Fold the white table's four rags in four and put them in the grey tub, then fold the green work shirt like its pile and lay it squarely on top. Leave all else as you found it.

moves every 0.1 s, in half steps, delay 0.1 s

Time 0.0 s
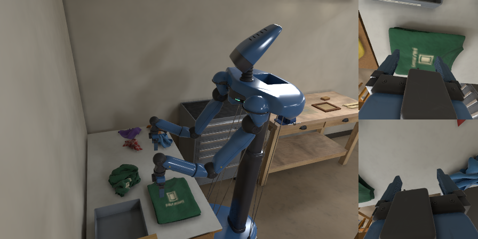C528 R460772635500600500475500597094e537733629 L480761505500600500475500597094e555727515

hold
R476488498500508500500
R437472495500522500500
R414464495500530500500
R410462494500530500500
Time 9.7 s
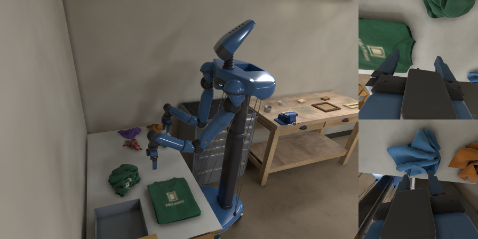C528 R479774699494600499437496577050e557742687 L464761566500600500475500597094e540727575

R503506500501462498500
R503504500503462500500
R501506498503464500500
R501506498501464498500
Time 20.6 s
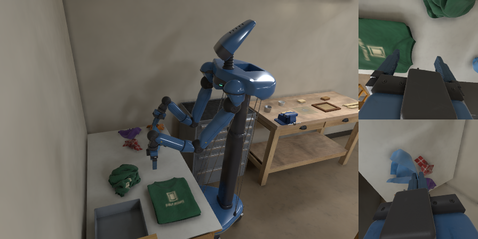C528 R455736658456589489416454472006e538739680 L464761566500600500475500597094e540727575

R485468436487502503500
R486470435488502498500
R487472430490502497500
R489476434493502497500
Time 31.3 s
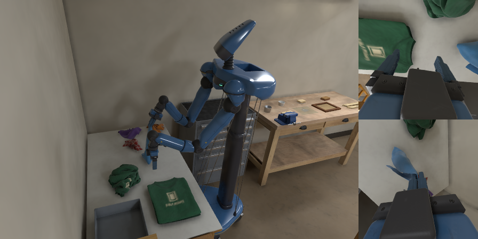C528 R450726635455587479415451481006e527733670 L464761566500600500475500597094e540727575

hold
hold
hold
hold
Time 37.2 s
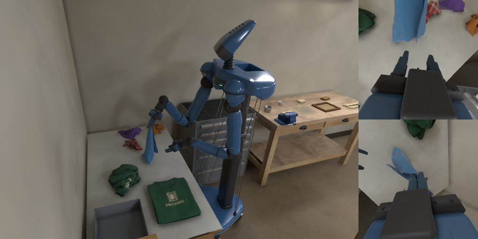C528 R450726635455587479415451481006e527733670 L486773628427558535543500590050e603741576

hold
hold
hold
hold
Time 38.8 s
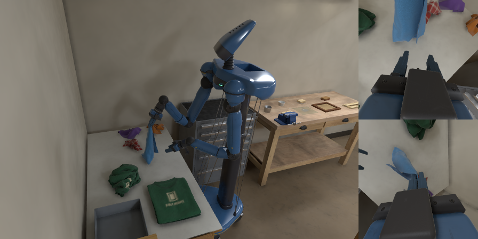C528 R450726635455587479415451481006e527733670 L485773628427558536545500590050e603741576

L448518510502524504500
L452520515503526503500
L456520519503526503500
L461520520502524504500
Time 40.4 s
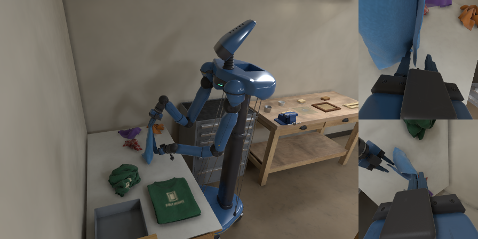C528 R450726635455587479415451481006e527733670 L463786639439554557568500573040e575741585

hold
hold
hold
hold
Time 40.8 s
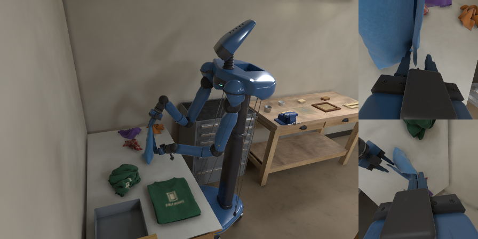C528 R450726635455587479415451481006e527733670 L463786639439554557568500573040e575741585

hold
hold
hold
hold
hold
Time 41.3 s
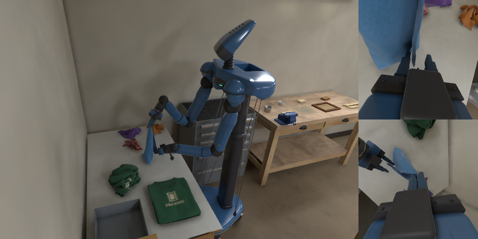C528 R450726635455587479415451481006e527733670 L463786639439554557568500573040e575741585

hold
hold
hold
hold
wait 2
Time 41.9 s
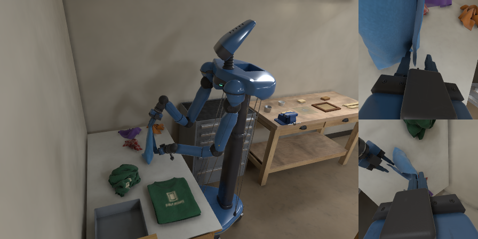C528 R450726635455587479415451481006e527733670 L463786639439554557568500573040e575741585

hold
hold
hold
hold
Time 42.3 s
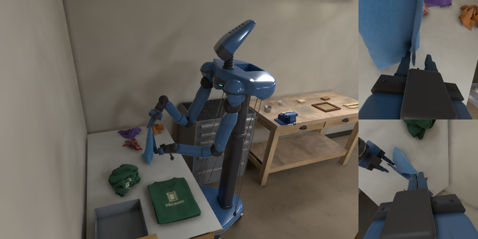C528 R450726635455587479415451481006e527733670 L463786639439554557568500573040e575741585

hold
hold
hold
hold
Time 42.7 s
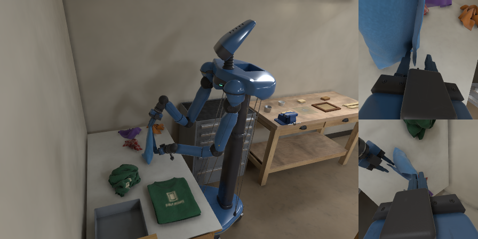C528 R450726635455587479415451481006e527733670 L463786639439554557568500573040e575741585

hold
hold
hold
hold
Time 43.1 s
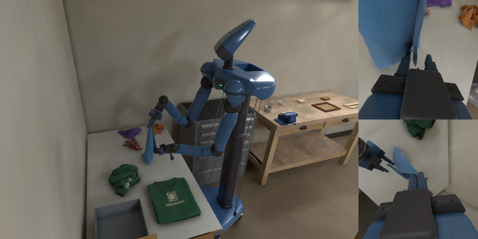C528 R450726635455587479415451481006e527733670 L463786639439554557568500573040e575741585

hold
hold
hold
hold
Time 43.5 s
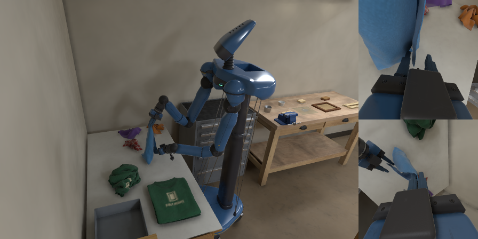C528 R450726635455587479415451481006e527733670 L463786639439554557568500573040e575741585

hold
hold
hold
hold
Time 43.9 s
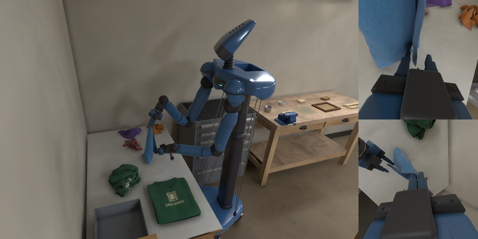C528 R450726635455587479415451481006e527733670 L463786639439554557568500573040e575741585

hold
hold
hold
hold
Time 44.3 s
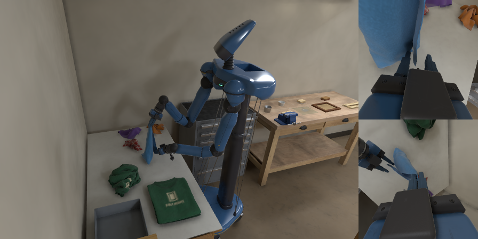C528 R450726635455587479415451481006e527733670 L463786639439554557568500573040e575741585

L500500500500500500460
hold
L500498500
hold
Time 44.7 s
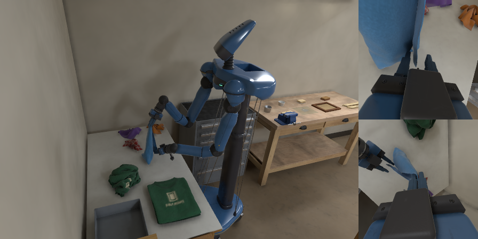C528 R450726635455587479415451481006e527733670 L463786639439554557568500573040e575741586

hold
hold
hold
hold
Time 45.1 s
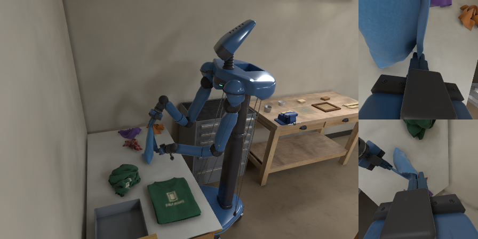C528 R450726635455587479415451481006e527733670 L463786639439554557568500573005e575741585

hold
hold
hold
hold
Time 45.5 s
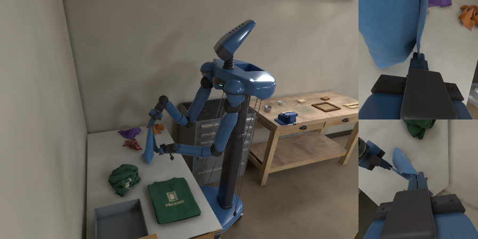C528 R450726635455587479415451481006e527733670 L463786639439554557568500573005e575741585

hold
hold
hold
hold
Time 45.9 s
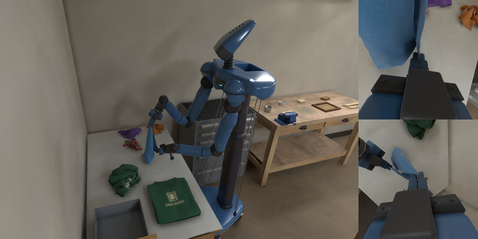C528 R450726635455587479415451481006e527733670 L463786639439554557568500573005e575741585

hold
R500498503493512499500 L504494488494500501500
R501498506485526496500 L510490478489502501500
R501498506481530495500 L513488472487502503500
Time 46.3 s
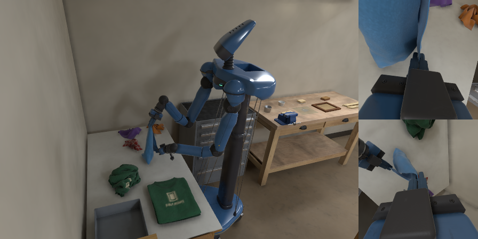C528 R450726635454586479414451485006e527734670 L463786638439555556568501573005e576741585

R499498507481530495500 L513488472486502504500
R499498507483530496500 L511486473486502504500
R499498507483530496500 L510484475487500503500
R499498507481530495500 L509484473487500503500
